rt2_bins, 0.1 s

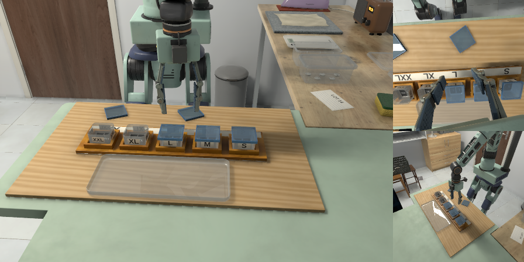R 465 77 95, 1 0 -100, -14 99 0, 70. Base. Camera 1174 122 492, -83 0 -56, 0 100 0

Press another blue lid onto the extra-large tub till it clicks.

0 112 132 125 128 127 141 126 128 128 128
